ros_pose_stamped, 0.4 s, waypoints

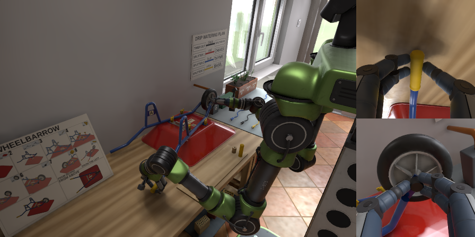R 587 -260 179, 98 -1 -20, -8 -94 -34, 11, tips 0 -16 145, 12 12 146, -12 13 146. L 468 347 33, 11 -24 -96, 98 20 6, 16, tips 0 18 145, 12 -16 146, -12 -14 147. Base. Camera -49 811 730, 57 -67 -48, -76 -66 1
right_pose: {position: {x: 0.5868, y: -0.2605, z: 0.1788}, orientation: {x: -0.761, y: 0.142, z: -0.624, w: 0.108}}
right_gripper: {position: 0.0112}
right_thumb: {thumb_x: 0.0000, thumb_y: -0.0157, thumb_z: 0.1448}
right_index: {index_x: 0.0115, index_y: 0.0123, index_z: 0.1456}
right_middle: {middle_x: -0.0115, middle_y: 0.0128, middle_z: 0.1462}
left_pose: {position: {x: 0.4681, y: 0.3470, z: 0.0329}, orientation: {x: 0.628, y: 0.766, z: -0.059, w: 0.120}}
left_gripper: {position: 0.0162}
left_thumb: {thumb_x: 0.0000, thumb_y: 0.0182, thumb_z: 0.1452}
left_index: {index_x: 0.0115, index_y: -0.0157, index_z: 0.1459}
left_middle: {middle_x: -0.0115, middle_y: -0.0145, middle_z: 0.1470}
base: {forward: 0.0000, left: 0.0000, turn_left: 0.000}

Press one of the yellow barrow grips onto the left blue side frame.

right_pose: {position: {x: 0.5753, y: -0.2786, z: 0.1773}, orientation: {x: -0.763, y: 0.142, z: -0.622, w: 0.102}}
right_gripper: {position: 0.0005}
right_thumb: {thumb_x: 0.0000, thumb_y: 0.0152, thumb_z: 0.1269}
right_index: {index_x: 0.0115, index_y: -0.0091, index_z: 0.1349}
right_middle: {middle_x: -0.0115, middle_y: -0.0109, middle_z: 0.1343}
left_pose: {position: {x: 0.4575, y: 0.3299, z: 0.0320}, orientation: {x: 0.628, y: 0.766, z: -0.060, w: 0.120}}
left_gripper: {position: 0.0012}
left_thumb: {thumb_x: 0.0000, thumb_y: 0.0124, thumb_z: 0.1435}
left_index: {index_x: 0.0115, index_y: -0.0124, index_z: 0.1449}
left_middle: {middle_x: -0.0115, middle_y: -0.0102, middle_z: 0.1450}
base: {forward: -0.0001, left: -0.0001, turn_left: 0.000}
